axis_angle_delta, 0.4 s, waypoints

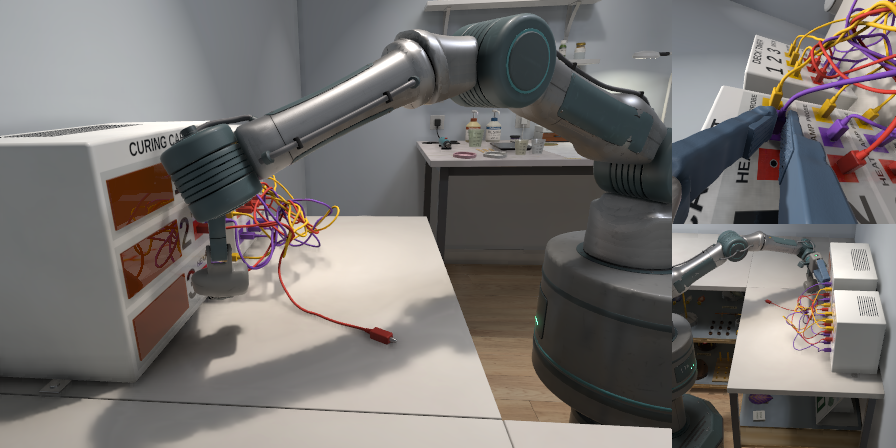R 635 423 195, 69 -70 -19, -11 16 -98, 10. Base. Camera 164 904 314, 45 -84 -30, -88 -47 -3

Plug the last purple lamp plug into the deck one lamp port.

position: 0.1 0.1 -0.1; rotation: -0.06 -0.13 0.99 1.0; gripper: 2.1
base: 0.0 0.0 0.0
